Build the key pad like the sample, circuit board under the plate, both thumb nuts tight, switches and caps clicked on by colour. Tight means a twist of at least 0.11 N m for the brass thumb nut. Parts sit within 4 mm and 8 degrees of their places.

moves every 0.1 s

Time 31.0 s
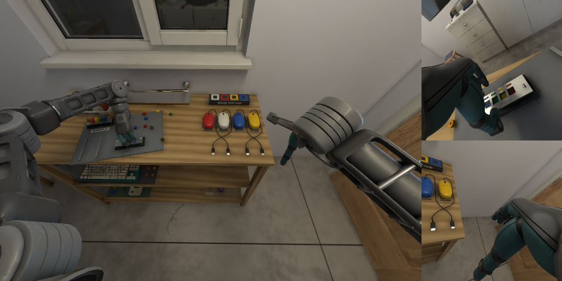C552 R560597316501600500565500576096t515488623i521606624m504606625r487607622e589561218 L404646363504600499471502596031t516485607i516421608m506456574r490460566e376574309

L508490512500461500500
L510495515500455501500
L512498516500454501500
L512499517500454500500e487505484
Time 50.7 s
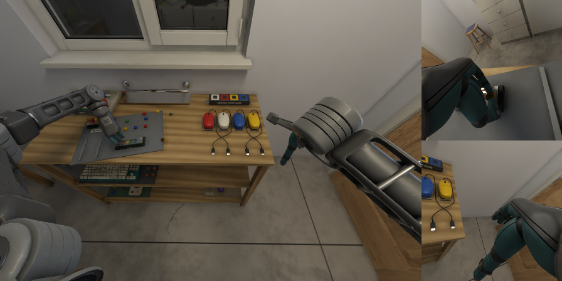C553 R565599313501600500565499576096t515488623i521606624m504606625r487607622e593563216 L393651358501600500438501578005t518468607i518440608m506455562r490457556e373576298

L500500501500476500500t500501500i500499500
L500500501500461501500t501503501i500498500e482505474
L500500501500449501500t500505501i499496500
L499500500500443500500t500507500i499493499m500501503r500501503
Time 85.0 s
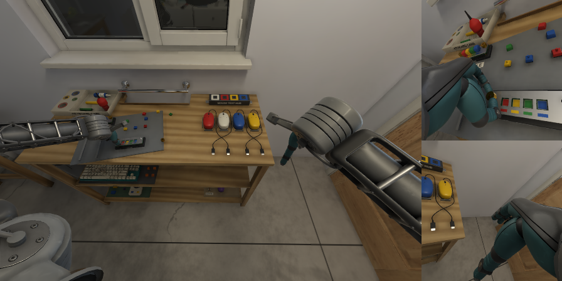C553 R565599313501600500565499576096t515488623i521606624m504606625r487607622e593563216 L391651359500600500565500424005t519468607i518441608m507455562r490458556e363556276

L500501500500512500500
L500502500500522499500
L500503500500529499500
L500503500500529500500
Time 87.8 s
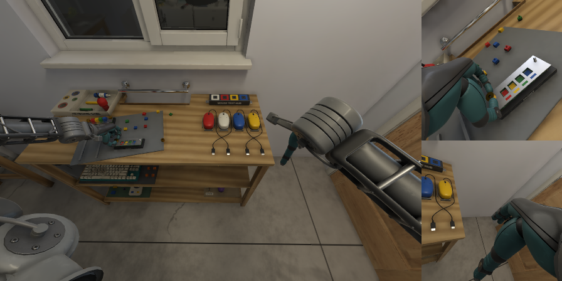C553 R565599314501600500565499576096t515488623i521606624m504606625r487607622e593563216 L391651360501600500486500401006t519468607i519440609m507455562r489457555e367541274

L501499500500500500500t501504500i499496500
Lt500508500i499490499m500501502r500501502
Lt499506501i499492499m500501507r501502506
Lt498502499i499496499m500501509r501502507
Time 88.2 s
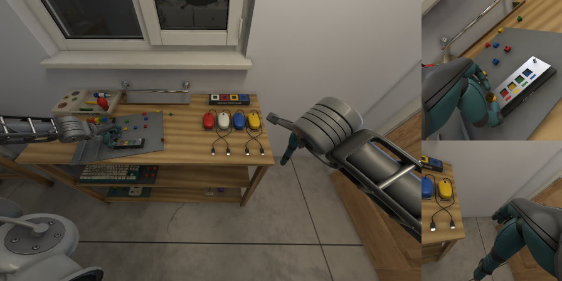C553 R565599313501600500565499576096t515488623i521606624m504606625r487607622e593563216 L391651360501600500486500401017t519475608i517431608m507456567r490459559e367540274

Lm500501507r500502506
Lm500500505r500501505
Lt499500500
hold
hold
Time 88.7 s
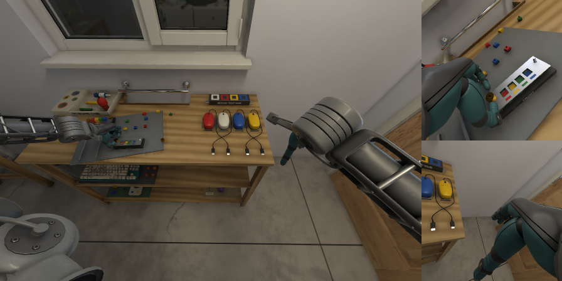C553 R565599313501600500565500576096t515488623i521606624m504606625r487607622e593563216 L391651360501600500486500401016t517475607i517431608m507456574r490460566e367540274

L500491500
L504483500
L519481501
L537486502
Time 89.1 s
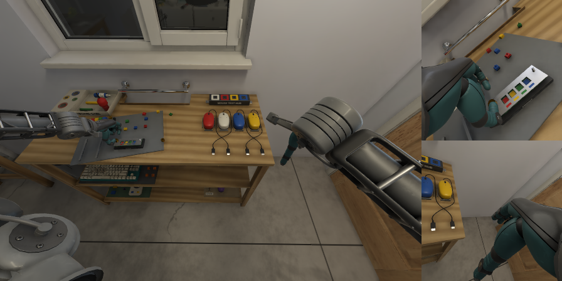C553 R565599313501600500565499576096t515488623i521606624m504606625r487607622e593563216 L396645360500600500486500401016t517475607i517431608m507456574r490460566e369536274

L550493503500499500500
L554497504
L556499504500499500500
L555500504500499500500
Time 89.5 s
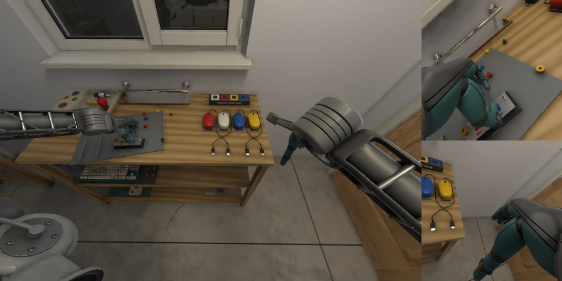C553 R565599313501600500565500576096t515488623i521606624m504606625r487607622e593563216 L414644362500600500488500401016t517475607i517431608m507456574r490460566e367544277

L555500503
L554501503500499500500
L551506503
L544512503500499500500
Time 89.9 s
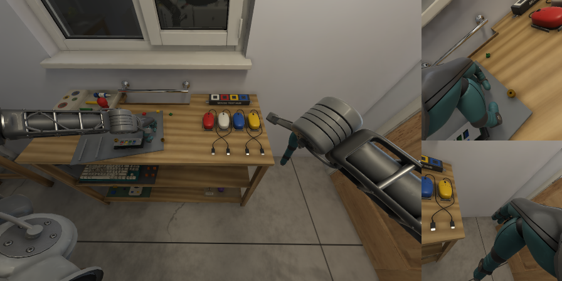C553 R565599313501600500565499576096t515488623i521606624m504606625r487607622e593563216 L436645363500600500489500401016t517475607i517431608m507456574r490460566e369555288

L527517502
L511518501
L500514500
hold
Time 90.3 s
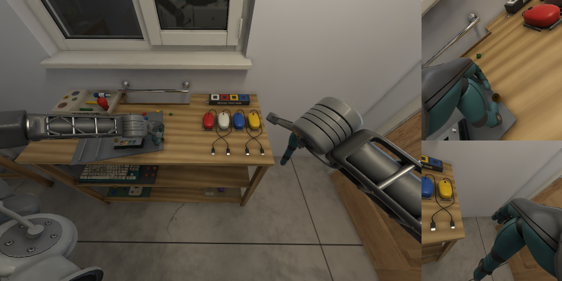C553 R565599313501600500565500576096t515488623i521606624m504606625r487607622e593563216 L443651364500600500490500401016t517475607i517431608m507456574r490460566e372562294

hold
hold
L501503502
L502507504
L502511503
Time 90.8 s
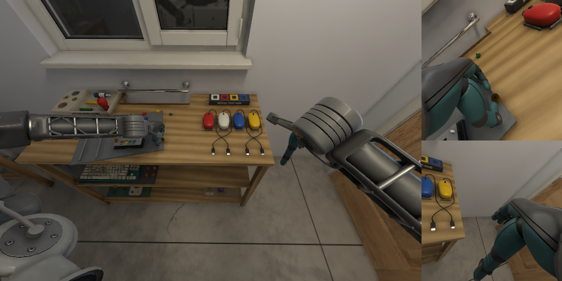C553 R565599313501600500565500576096t515488623i521606624m504606625r487607622e593563216 L443653364500600500490500401016t517475607i517431608m507456574r490460566e372563295

L501512502
L501511501
L501508501
L500504500500499500500
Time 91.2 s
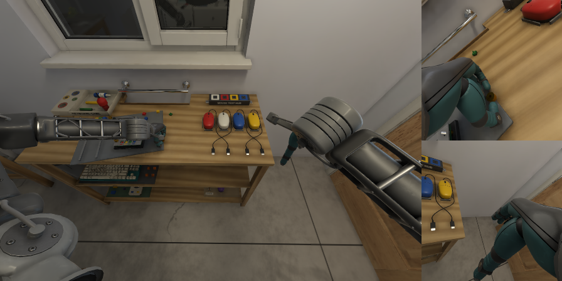C553 R565599313501600500565500576096t515488623i521606624m504606625r487607622e593563216 L443656365500600500490500401016t517475607i517431608m507456574r490460566e373565297

hold
hold
hold
Lt501495500i501505500
hold
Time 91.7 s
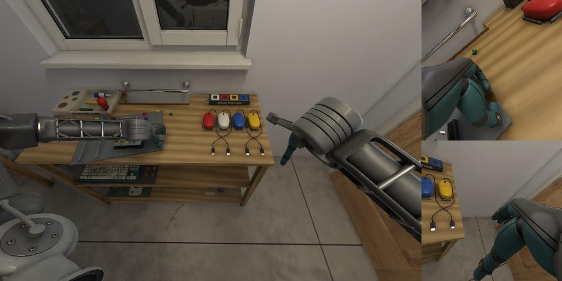C553 R565599313501600500565500576096t515488623i521606624m504606625r487607622e593563216 L443657365500600500491500400016t517475607i517431608m507456574r490460566e373565297

Lt500496500i500505500
Li501505500
Lt500499500i501505500
Lt500498500i501505500
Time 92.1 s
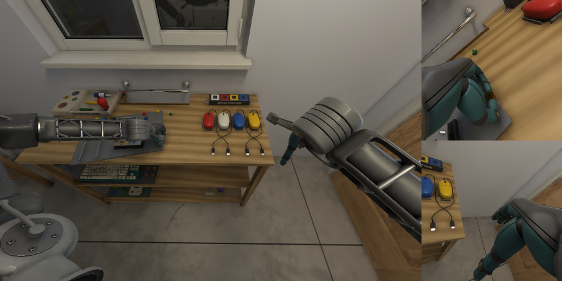C553 R565599313501600500565500576096t515488623i521606624m504606625r487607622e593563216 L443657365500600500491500400007t517470607i518439608m507456574r490460566e373565297

Lt500501499i500501499
Lt500498498i500502498m500500499r500500499
Lt500496498i500503498m500500497r500500497
hold
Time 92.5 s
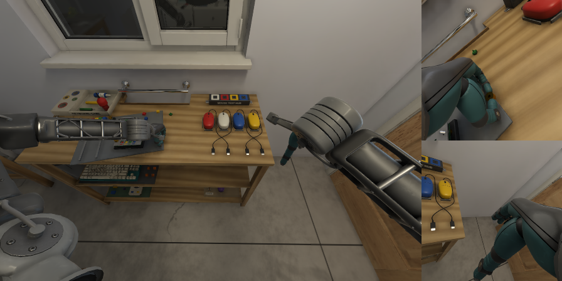C553 R565599313501600500565500576096t515488623i521606624m504606625r487607622e593563216 L443657365500600500491500400006t517469606i518440607m507456572r490460564e373565297

L501495500t501496499i501505498m500500497r500500497
L501487500500499500500i501506498m500500497r500500497
L499479500500491500500t500496498m500500497
L497477500500479500500m500500497r500500497
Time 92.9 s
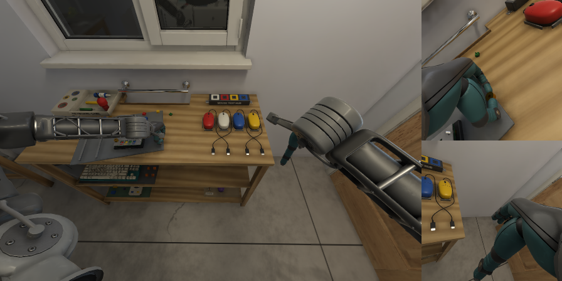C553 R565599313501600500565500576096t515488623i521606624m504606625r487607622e593563216 L443653365500600500495500400005t518468606i518440608m507456568r490460561e373564296

L493479500500470500500t500497498m500500497
L487483498499466500500t500498499i501505498m500500497r500499498
L481488497499464501500t500497498i501505497m500499498
L477494497499464501500i501506497r500499499
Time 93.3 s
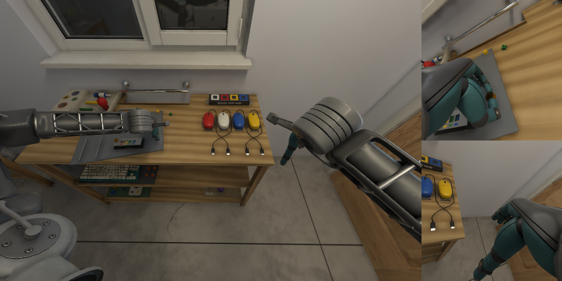C553 R565599313501600500565499576096t515488623i521606624m504606625r487607622e593563216 L440646364501600500532500405005t518468607i518440609m507456565r490459558e373566297

L475498497500464501500t500496498i501507497m500499499r500499499
L474500496500464501500t500497498i501506497r500499499
L474501496500464501500t500496498m500500499r500499499
L474500496500464500500t500495498i502507496r500499499
